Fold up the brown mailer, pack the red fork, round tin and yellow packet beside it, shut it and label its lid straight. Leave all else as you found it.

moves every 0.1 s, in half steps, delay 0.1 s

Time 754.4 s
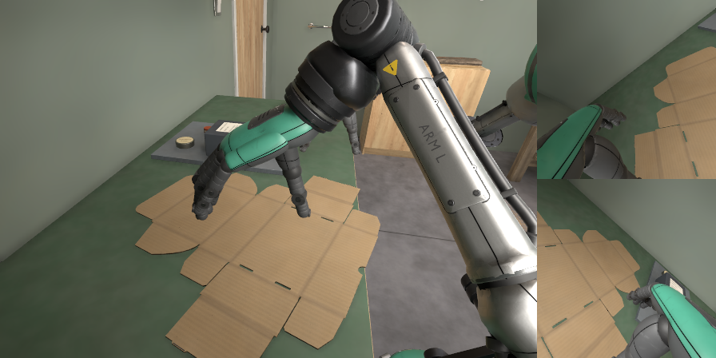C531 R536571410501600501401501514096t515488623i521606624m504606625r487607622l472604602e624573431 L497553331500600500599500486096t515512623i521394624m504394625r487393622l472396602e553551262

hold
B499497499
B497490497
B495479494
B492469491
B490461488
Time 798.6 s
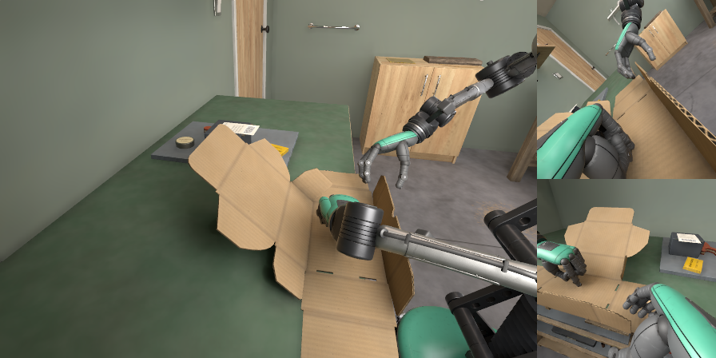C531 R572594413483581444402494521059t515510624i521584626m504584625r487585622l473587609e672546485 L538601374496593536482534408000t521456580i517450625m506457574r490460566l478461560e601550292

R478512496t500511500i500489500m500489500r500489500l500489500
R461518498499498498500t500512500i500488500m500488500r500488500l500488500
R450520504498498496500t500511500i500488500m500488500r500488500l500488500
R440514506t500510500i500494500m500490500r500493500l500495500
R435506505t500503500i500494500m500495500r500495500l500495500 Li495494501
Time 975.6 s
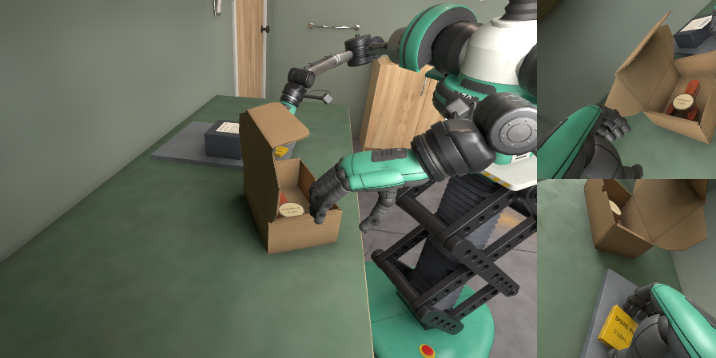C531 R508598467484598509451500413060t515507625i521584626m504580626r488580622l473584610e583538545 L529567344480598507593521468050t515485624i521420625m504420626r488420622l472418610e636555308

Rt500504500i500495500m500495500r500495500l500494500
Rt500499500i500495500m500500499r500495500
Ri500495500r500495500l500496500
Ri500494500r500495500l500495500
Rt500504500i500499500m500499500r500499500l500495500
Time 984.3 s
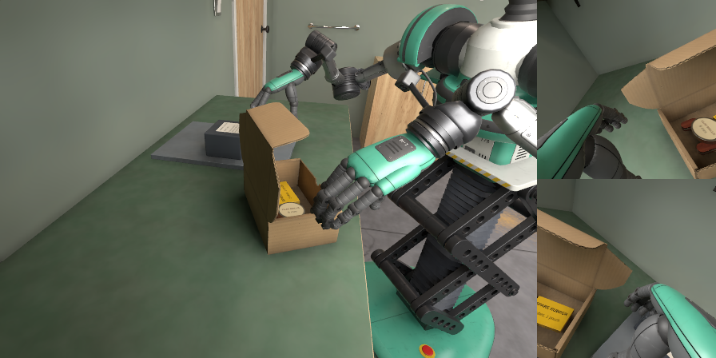C531 R506568442494597478402490481072t514503625i521590626m504590625r487591622l473592608e570562525 L532567349483597516593511535091t515506625i521400626m504401626r487400621l472400605e631560311

hold
R500494500 L500492500
R500478500498500501500e504486495 L502476499e500490509
R500460500e509472491 L502460499e504478516
R501444502e510462485 L503446501e503464519
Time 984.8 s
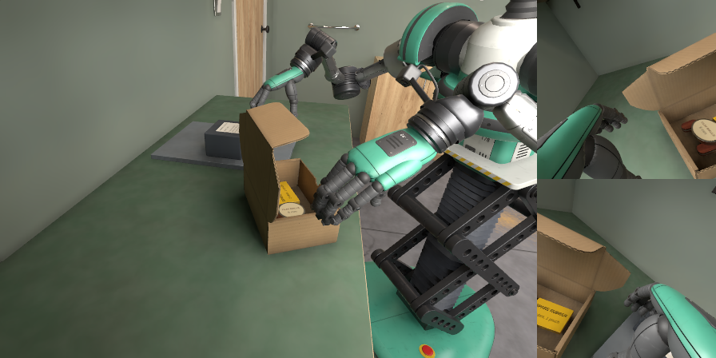C531 R506565442494597477402489482072t514503625i521590626m504590625r487591622l473592608e570561524 L532563349483597516593511535091t515506625i521400626m504401626r487400621l472400605e630560312

R504444500e508464485 L504444503e499462516
R500450500e507462487 L500450500500500500500e501464515
R497460499e508464489 L497460499e503466514
R498464501e511466490 L497464499e505468513
R500468500e512470489 L500468500e506470515
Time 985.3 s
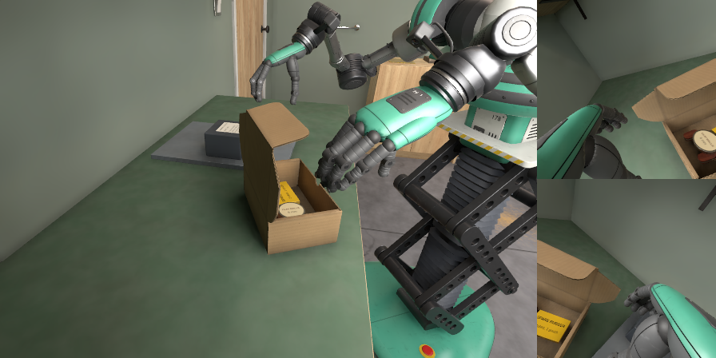C531 R506552442494597477402489482072t514503625i521590626m504590625r487591622l473592608e572551521 L532550349483597516593511534091t515506625i521400626m504401626r487400621l472400605e630550316

R500480500e515476490 L502480499e508478516
Re509492491 L500494500e505492513
R500502500
hold
L498498501500500500500
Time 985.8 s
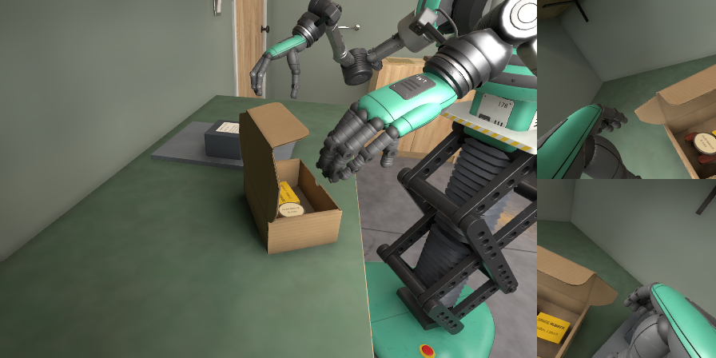C531 R506549442494597477402490481072t514503625i521590626m504590625r487591622l473592608e575547519 L532547349483597516593511535091t515506625i521400626m504401626r487400621l472400605e632546320

hold
R500494500499504498500t501494500i500506500m500506500r500506500l500505498 L500494500502496499500t500505499i500495499m500494500r500494500l500496498
R492490497495514496500t501489500i500512500m500512500r500512500l499509496 L494490497509488500500t500506499i500494499m500493500l500495497
R484486495489524492500t500486498m500515500r500514500l500510495 L484484495516478501500r500495500
R476480492480534488500t500491498i500508498l500507496 L476480492522466500500
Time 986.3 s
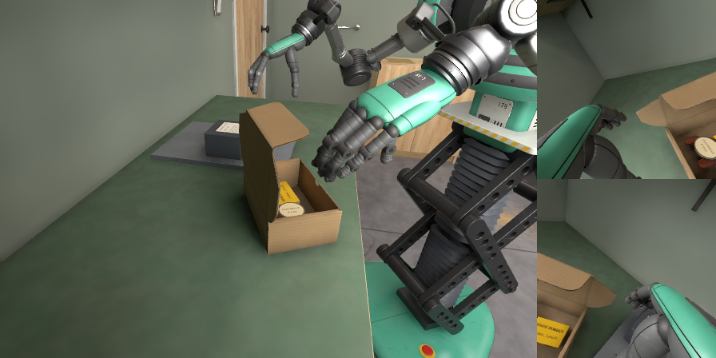C531 R505548442494597475401491488090t515494625i521600626m504599626r487600622l472599605e574547517 L531546349482597519591509540096t515512623i521395625m504395626r487395621l473397603e630546320

R470476491476542485500 L470476491526458498500l499498499
R468474487477546483500i500503499 L466474495528454497500
R466478477477548483500 L458478502528452497500
R459484461479548482500 L447486512527452495500
R457492448483546480500 L437492522528452492500
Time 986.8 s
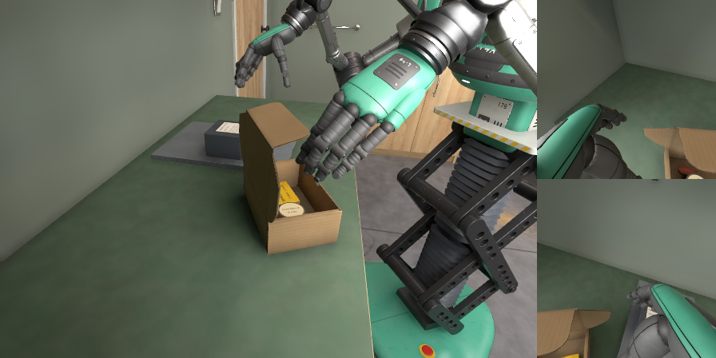C531 R496542437494590458404507528096t515488623i521606624m504607625r487606622l473601604e567548505 L521540349474591534568493573096t515512623i521396625m504394626r487393621l472395602e618547327

R457496439483546480500 L432496529527452491500
R461498439485542481500 L435500532523458492500
R470498450487534484500 L449498527517466493500
R481498467493524490500 L466498518512476496500
R492498484 L484498508
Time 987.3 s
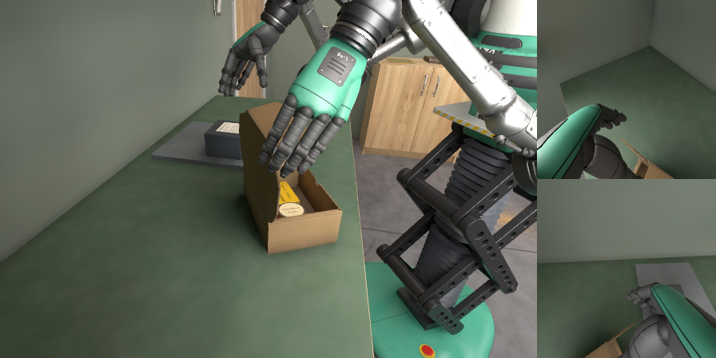C531 R486541422492585448423528558096t515488623i521606624m504607625r487606622l473601604e559544483 L505539356467585541536471589096t515512623i521396625m504394626r487393621l472395602e599542341

hold
R501500502500500500500
R501500502
hold
hold
hold
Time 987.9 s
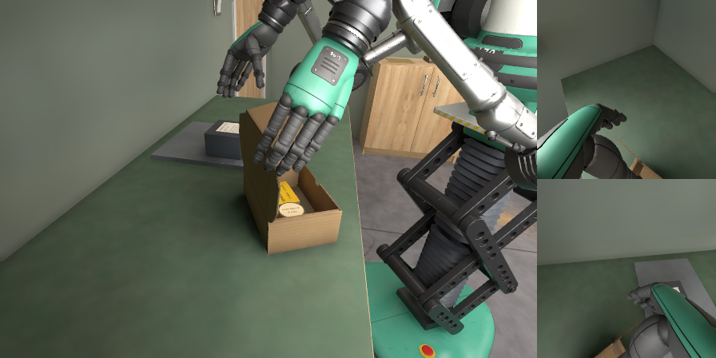C531 R486541421492585448425529560096t515488623i521606624m504607625r487606622l473602604e558542480 L504539357466584541534470589096t515512623i521396625m504394626r487393621l472395602e598541343

hold
Li499498499m500504500
Li498498499m500522496r500516502l500505503
Li496498499m501549481r501547492l502529507
Li495497498m502554457r502562463l506558492
Lm502534457r502545447l507558462
Li498498499m501512474r502516457l504530455
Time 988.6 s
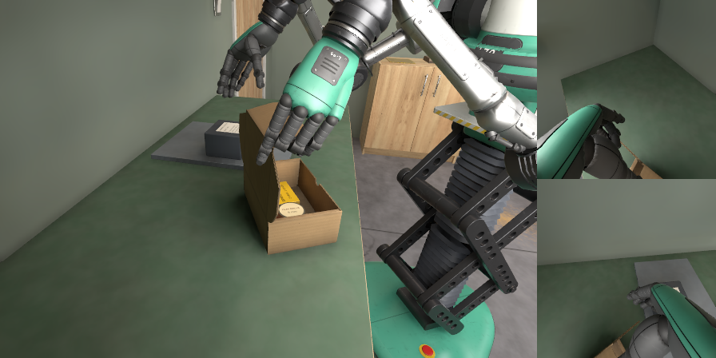C531 R486541421492585448425529560096t515488623i521606624m504607625r487606622l473602603e558542480 L504539357466584541534470589073t515512623i516397625m505451593r489454598l476444603e598541343

Rl499502499 Lr501502484l501506468
Lm500501495r500500498l500498488
Lr500500497l501500496
Ll500500498
Lr500500498
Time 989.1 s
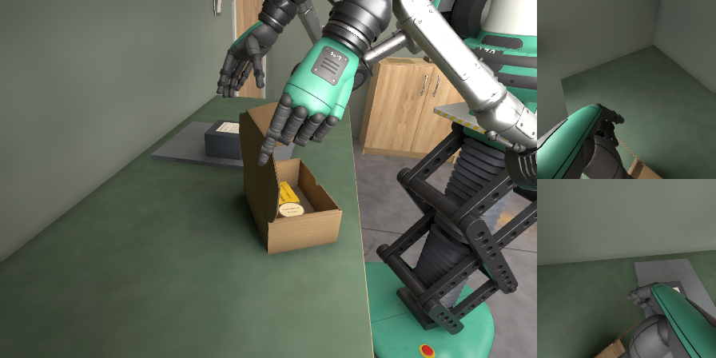C531 R486541421492585448425529560096t515488623i521606624m504607625r487606622l472604602e558542480 L504539357466584541534470589071t515512623i515396624m506456575r490460568l479461560e598541343

Lr500500499
Rm500499500
Ri498500500m500486500r500494501l500499500
Ri496500500m501460489r500467498l502482506
Ri495500500m502445466r502439474l505452500
Rm502456453r503447453l507439474
Rm502480464r503472453l505458453
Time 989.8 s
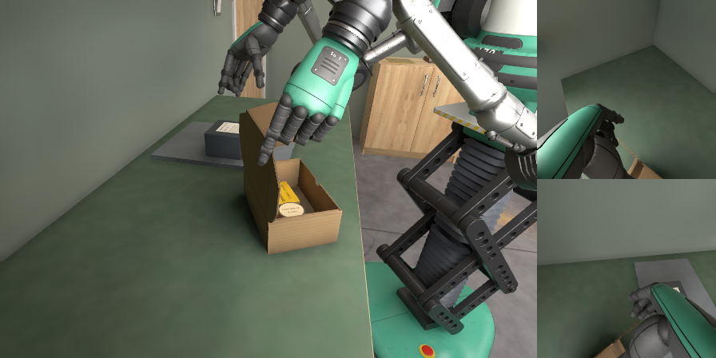C531 R486541421492585448425529560082t515488623i517606624m504564612r487567617l474580608e558542480 L504539357466584541534470589071t515512623i515396624m506456574r490460566l478461559e598541343

Rl502485462
Rm500499494r500499492l500500482
Rr500500495l501501495
Rr500501496l501501497
Rr500500498
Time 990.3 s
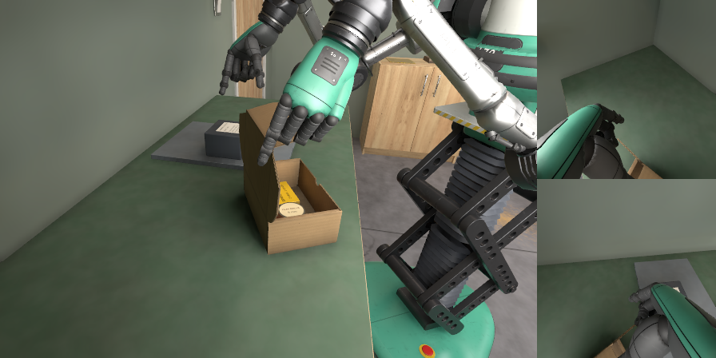C531 R486541421492585448425529560071t515488623i516604624m506543575r490540569l479538561e558542480 L504539357466584541534470589071t515512623i515396624m506456574r490460566l478461559e598541343

Rr500500499
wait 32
R507506496t500507501i500495501 L505506509t500493501i500505501
R517516493 L509516518
R524528490t500506501i500499500 L513528525t500494501i500501500
R527534486t500507502i500498501m500500499r500500498l500500499 L513534525t500492502i500502501m500500499r500500499
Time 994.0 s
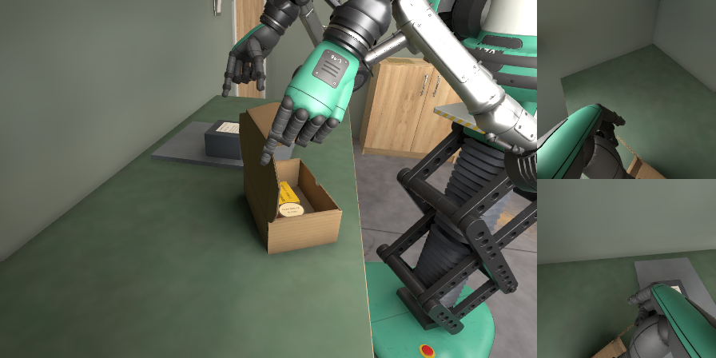C531 R487542420492585448425529560064t515492624i516599626m506543574r490540567l479539559e559544481 L505540358466584541534470589065t515508624i515401626m506456574r490460566l478461559e598543343

R518538486t499500501i499503499m500501500r500500499l500500501 L507536521t500500501i500497499m501500500r500499500
R505536488498500501500l500500501 L498534513t500502500
R493532490t500498499m500500501 L489530506r500500501
R485526492 L484528499m499500500
R484520495 L483520498m499500500
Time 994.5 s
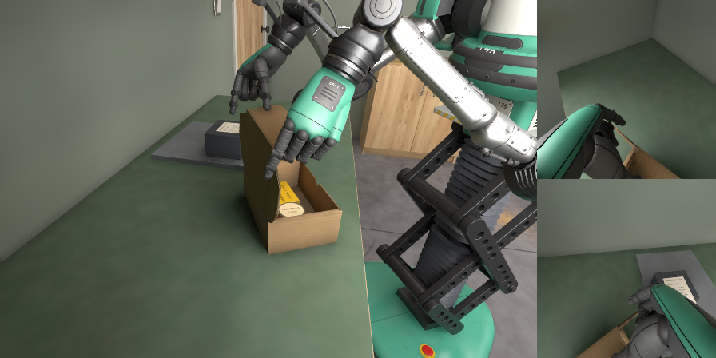C531 R490552417491585447425529560062t515494625i515599626m506544574r490540566l479539560e563549481 L506550363466584541534470589061t515505625i515401626m507457574r490460566l478461559e601547345

R487514496 L487514498
L493508499
Le501496493
L500500500t501500500
Rt501502501
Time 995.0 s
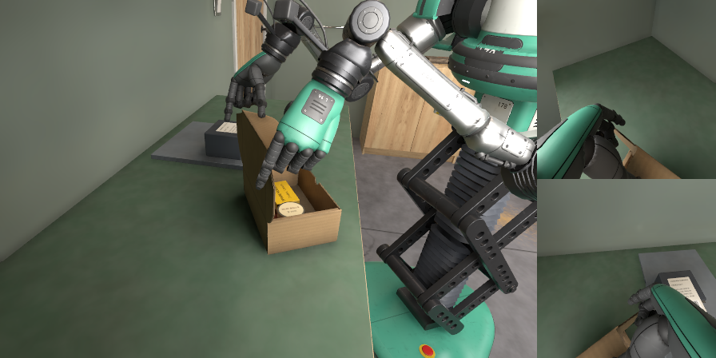C531 R488555416491585447425529560062t515494624i515599626m506544575r490540566l479539560e563549480 L503553362466584541534470589062t515506624i515401626m506457574r490460566l478461559e601547345

Lt501499500
R500502500503504501500t500505501i500498500 L500500500497498499500t500497500i500502500
R502506499510514502500t500510500i500493500e495492496 L503502501489488497500t500491500i500508500
R506508499517524502500t500512500i500489500 L506504503484478495500t500487500i500511500
R507506501519530501500t499512500i500490500 L507502505484470490500t500488500i500510500
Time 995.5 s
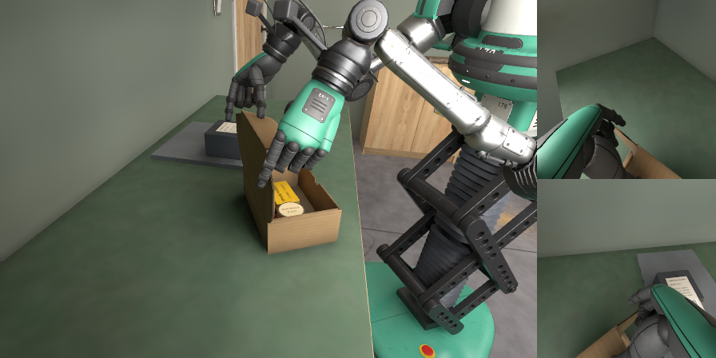C531 R488555416489586450428527563058t515496624i515595626m506544575r490540566l479539560e562548480 L503553362465586538531473591057t516502624i515405626m506457574r490460566l478461559e600547345

R507506501519532497500t499513500i500490499e485478472 L507502505486468487500t500488500i500510500e472478515
R506506499516532492500t499513500i500490499e476464476 L505502506490468485500t500488500i500497500e468464508
R508504498514534488500t500513500i500489500e468450483 L505502506493466483500t500489500e467458506
R511504494510534485500t501513500i500488500e454420502 L506502511500466482500t500490500e464428483
R512504496507534483500t502512500i500489500e448398513 L507504510504466482500t501499500i500499500e466404466
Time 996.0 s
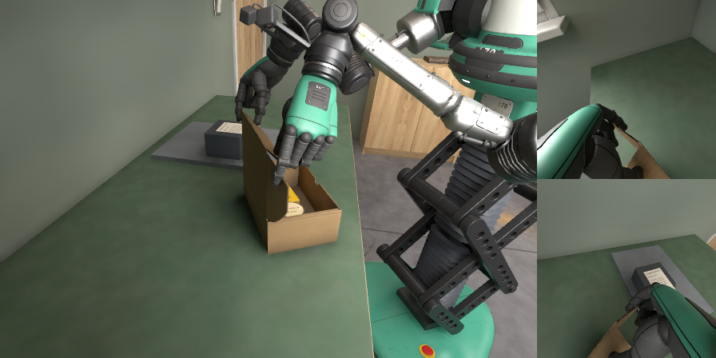C531 R490557416481592466447519582043t513505624i515583625m506544575r490540566l479539560e557541474 L505554363467592520504481598038t515487624i515412626m506457574r490460566l478461559e593540349

R511504499502534483500t503512501i500495500e462410509 L509502504507468487500t501494499i500513500m500500499r500500498l501500499e474410471
R512504498497530486500i500501500e478440500 L510502506509472491500t503483497i501525499m500500497r500500497l501500497e483438484
R518506495490522494500t504510500e492478506 L513504511513480500500t503474494i502531496r500500497e496470484
R520506494484512499500t505503499i500492499m500500499l500500499 L514502513515488508500m500500497r500500497l501500497e511498478
R521508496479506504500t505512498i501479497m500500497r500501498l500500497 L516502517516494514500t502479493i502525492m500500497r500500497
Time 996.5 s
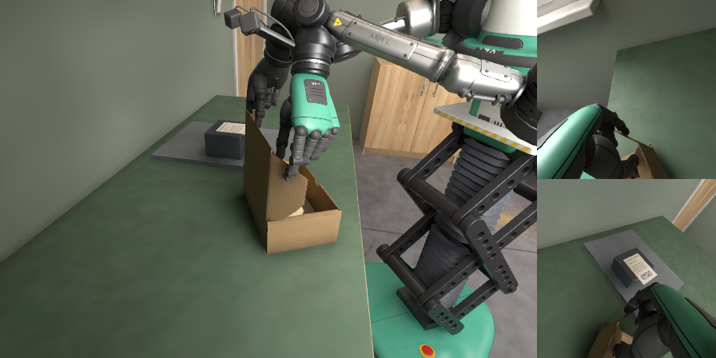C531 R493557416484595474475522594030t510516625i516579626m506544575r490540566l479539560e549523476 L508555365473595515475478594017t515472623i516424626m506457572r490460564l479461557e588522342

R522510495476502506500t505520495i502469492r500500497 L516504518516498518500t501491498i501515495m500500497r500500497l500500498
R523510492475498509500t504521495i502473492m500500497r500500497l501500497 L516506518516502521500t498523506i498491502m500500502r500500502l499499503
R523510492476496510500t504520494i503477492m500500497r500500497l501501498 L516508517516504521500t498529507i497488503m500500502
R518504491484496508500t502507499i502486497m500500497r500500497l501501498 L512506514t498533506i497488502m500500502
R494496501505502497500t501501501i501490498m500500497r500500497l500500498 L497498495495498496500t499520503i498495501m500500502r500500502
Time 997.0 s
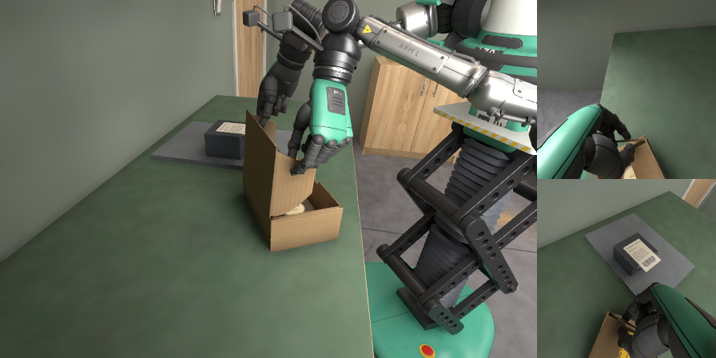C531 R497559416477588458477537590000t515537620i516560622m506544571r490540563l479539556e552530486 L511556368458587525475462589000t516457619i516433625m506457570r490460562l479461557e595528335

R486494503511502494500t501503500i500490498m500500497r500500497l500500498 Lt500501500i499500500r500500502l500501501
Rt502507498i501490497m500500497l500500498 L493498495t500493500i499502500m500500502
Rt503509497i502490497m500500497r500501498l500501498 Lt500493499i499504499m500500502l501501501
Rt503509497i502489496m500500497r500501498l500501498 Lt501494499i500506499
R504498498t502506499i501493498m500501498 Li500507499
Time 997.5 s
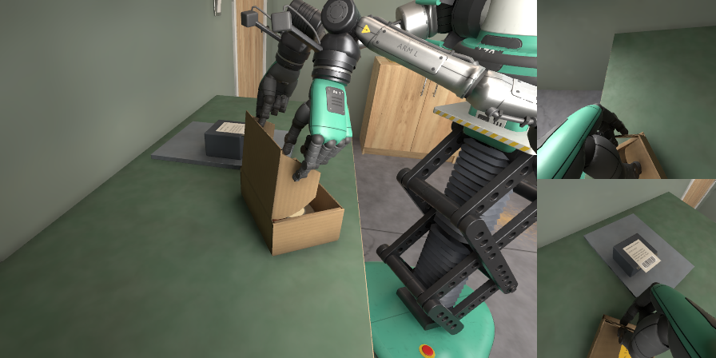C531 R497559416477588459477537590000t515538621i517553623m506544565r490540558l479540553e551529485 L511556368459587525474462589026t514480625i514423626m506457573r490460566l478461559e594528336

Rt501502500i500497500r499501499l500501499 Lt502496500i501508500
Rt501499501i500499500m500501499 Li501509500
Rt501497501i500501500r500502500 Li502509499
R516510496483490511500t501497501i499502500m500500502r500501501l501499501 L510510511508510516500i501509498
R540522490458474529500t500496501m500499504r500500503l501499503 L526526525520526543500i501509498
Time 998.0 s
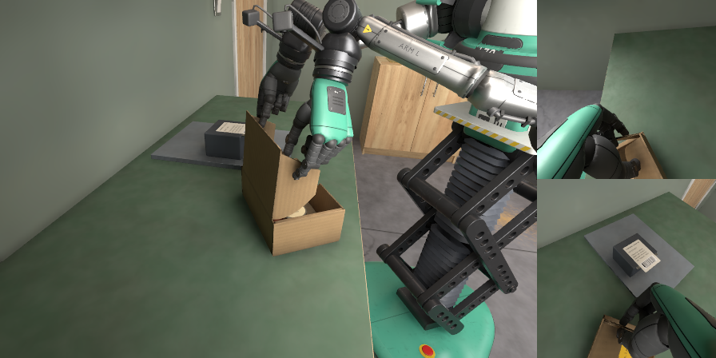C531 R497559416477588458477537590000t515537622i517554624m506545563r490542557l478542551e551529485 L512556368458587525475462589021t515477625i514426626m506457574r490460566l479461560e594528335

R549524490453468531500t500495501i499501501m500499505r500499504l501499503 L535528532523530549500i501508499
R536512490471480518500m500499504l500499503 L524514524513518529500t500501500
Rt500494501i500504499m500498505r500497504l501498504 L503506519t499502500
R500506487496496500500t500491501i500506498m500498504r500498504l501498503 Li501513498
Ri501505498m500499503l500499503 Li501515498
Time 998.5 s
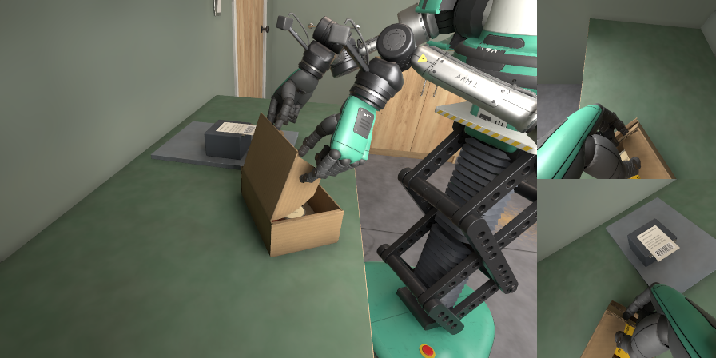C531 R505561415471570435456551574010t515531624i515568627m506543570r490541562l479539556e559538502 L517559372442570541500449586021t516476624i515423626m506457574r490460566l479461560e609536325

Ri500503499m500501502r500500502 Li501515498
Ri500499499m500502502 Li502514498
R500500500500500500500i500497500r500501501l500501501 L501500502500500500500i502514498
Ri500495500r500501501
Ri500494500 Li501512498
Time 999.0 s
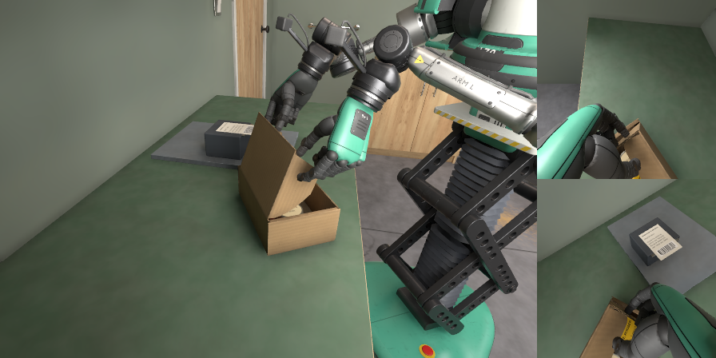C531 R504561414471569434455551573022t515523624i515577624m506543573r490539565l478538559e559538502 L516560372442570542500449586020t515477624i515428626m506457574r490460566l479461560e609536325

Ri500493500 L497498504
Ri500493500 Li501509498
Ri500492500 L498498505i501508498
R508506498497496504500i500492500 L504504507498500505500
R515514499497492508500i500492500 L511510512497500511500i500507498
R523524501495486516500i500491499 L523520517492502520500i500506498
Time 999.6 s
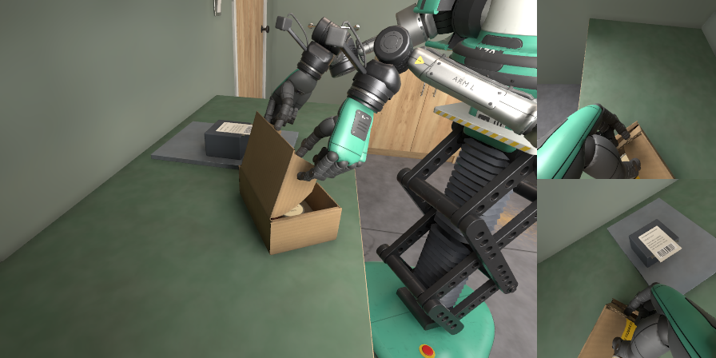C531 R504561415470569434454550573021t515523624i515574626m506544574r490540566l478539559e559538503 L516560371441570540500450587018t515477624i515432625m506457574r490460566l479461560e610536325

R530534502494482523500 L531532520489504526500
R534544500495482530500 L533540521486506530500i501506499
R534548500495486534500i501492499 L532546522484508531500i500505500
R530550498493488535500i501491499 L528548519484508531500e547538503
R525550496495490534500 L523550517484508529500e549546511
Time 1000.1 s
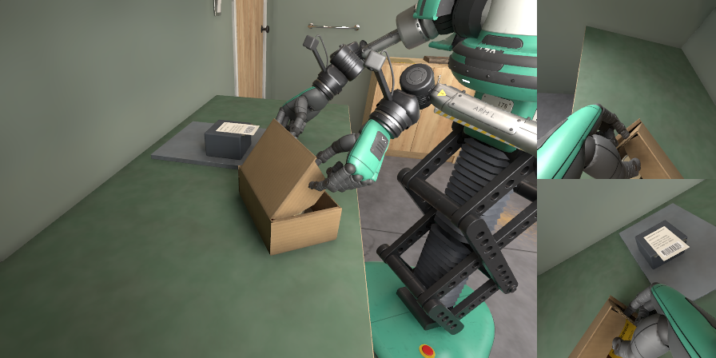C531 R510568417465562430438541567020t515523625i514572626m506544574r490540566l478539559e567542514 L523566374429561535511460591019t515477624i515431625m506457574r490460566l479461560e620542321

R521548496496490531500e542532516 L517548516483508524500i501506499e545544517
R516542496495492530500i502489498e546540510 L513542516484506522500e540540520
R512534494496494522500i502488498e542538503 L509536513490504519500e531534520
R510526493498496517500i502488498e530530498 L506528511493504513500e524528517
R507514492497496511500i502487498e519518497 L502518508496504509500
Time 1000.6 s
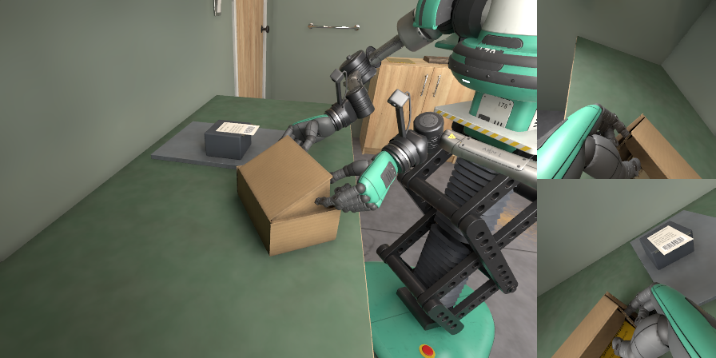C531 R514581418453548426424521561021t515523625i515574626m506544574r490540566l478539559e578550519 L528578376417548530523479595020t515477624i515428625m506457574r490460566l479461560e631552325

Li500508499
R504500491i502486497
Li500509499
Ri501485497
Rt500499500i501487498 Lt500501500
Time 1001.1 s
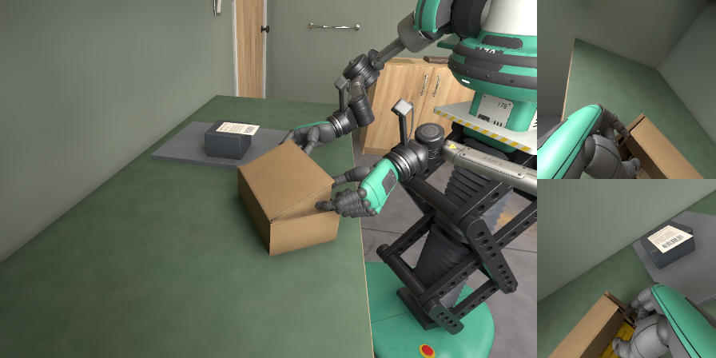C531 R515583418452545425422518561020t515523625i515572625m506544574r490540566l478539559e580552519 L528579376416545529524483595020t515477624i515428626m506457574r490460566l479461560e633553326

R505498488t500493500i501493498 L498504510t500506500i501503499
R507498487t500488500i501500499e507510492 L499504512t500512500i501496499e502512512
R509498486t500487500i501504500e511516492 L500502513t500513500i501491500e506516515
R508498489i501504500e513516491 L499500512i500492500e506516515
R507498492i501503500e512514494 L498500510i500494500e506514515
R505498493i501502500e512512494 L499500507e507512514
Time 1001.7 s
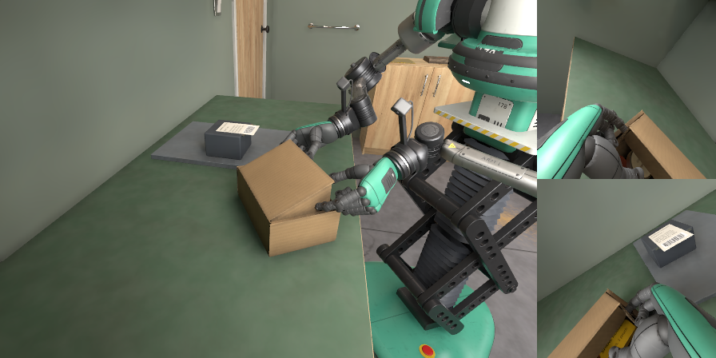C531 R516582417452545425422518560037t515510625i515580625m506544574r490540566l478539559e582554518 L529580378416545530525482595039t515490625i515417625m506457574r490460566l479461560e635556328

R504498495i500501500e512512494 L501502506e508512511
R504498498e513510495 L502500504e508510511
R501498502e509506500 L503500501e512510510
R500498504i500499501 L503498496i499503500e513508507
R497500508 L505500493e513506504
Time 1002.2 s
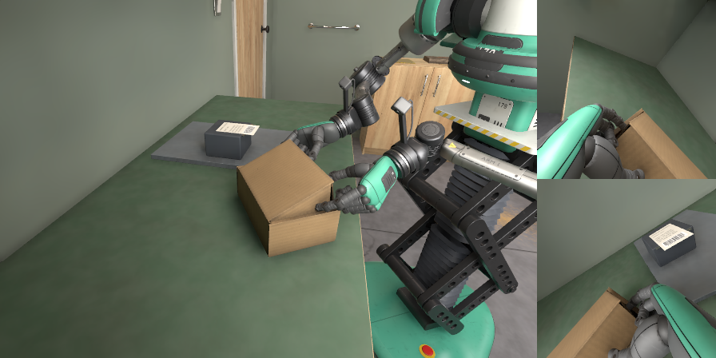C531 R517582416453545424422518560041t515508625i515585625m506544574r490540566l478539559e585556517 L529579378416545530525482595042t515492624i516412625m506457574r490460566l479461560e637559330

R495500512 L505500488i499504500e515504503
R498498517 L510498485499500498500i500504501e518500495
R503494523503498501500 L518492482499502498500i500501501
R502486530506492499500t500501500 L524484476496508493500
R499480537512484496500t500507500i500494500m500500499r500500499l501500499 L524478469491518487500i500499500
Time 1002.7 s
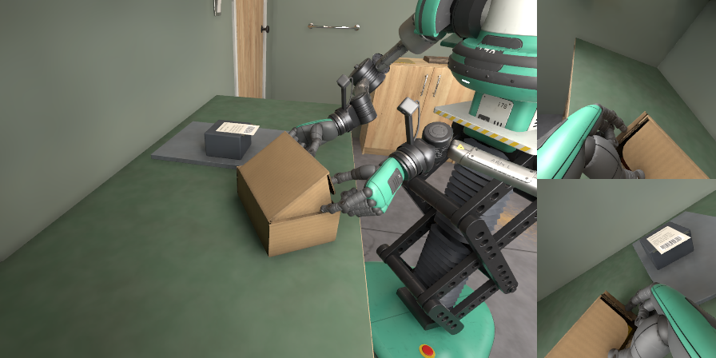C531 R517581420453545424421518559041t515508625i516584626m506544574r490540566l478539559e586554521 L531579375417546531525482595041t515492624i515416626m506457574r490460566l479461560e642559329

R496476536520474494500i500494499m500500497r500500497l501500498 L518472466485528481500
R490474532528466492500t500499500i499503500m500500501r500500501l500500501 L512470467482536474500
R485472528532460492500i499506500r500500501l500500501 L507468467479540468500
R483472524534458491500 L504468469479544468500
R485472524536458490500 L503468471479544468500
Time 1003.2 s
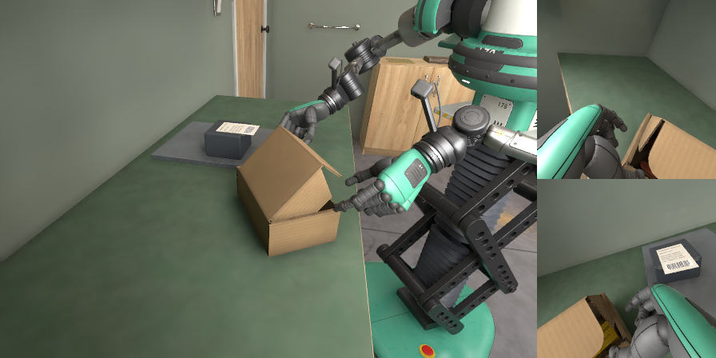C531 R516576429475562426410512541038t515510625i515584626m506544574r490540566l479539559e582539533 L537573367437565542546488588041t515492624i515415626m506457574r490460566l479461560e645544315

R485472524536458490500 L502470474477542469500
R483472523535458493500 L500470482473544474500
R479472520534460500500 L495470494469544480500e469468489
R474472518537464510500 L490472503466544486500
R467472515537468519500 L487472509464544492500
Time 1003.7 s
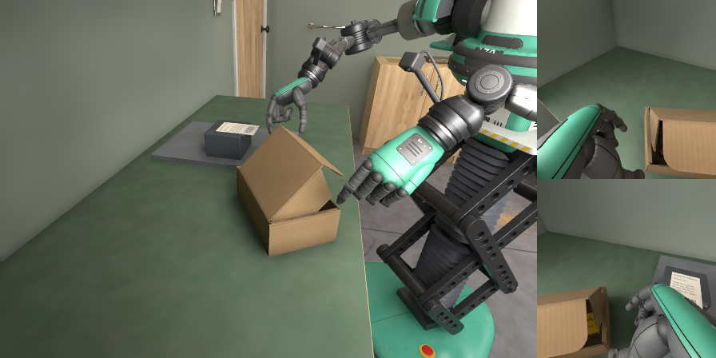C531 R513570435502582443401511512041t515508625i515585626m506544575r490540566l479539559e576526536 L538566362470585543572490569041t515492624i515415626m506457574r490460566l479461560e640531309

R463472515537470523500 L487474514463544494500
R461472516537470528500e480484488 L485472515463544494500
R463472515535470529500 L487472514463544494500
R463472515535472529500 L488474515465544493500
R468478512531476524500 L490478515470538495500
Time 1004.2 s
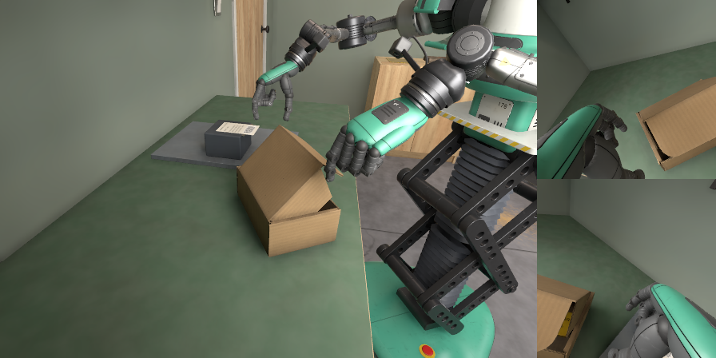C531 R502562441495597476402491481041t515508625i515585626m506544575r490540566l479539559e570522532 L535558364491598517595503532041t515492624i515415626m506457574r490460566l479461560e629528310

R475482509524482519500 L492482511476530497500
R487490505515490510500 L496490505486518498500
R495494503
hold
L500498500500500500500
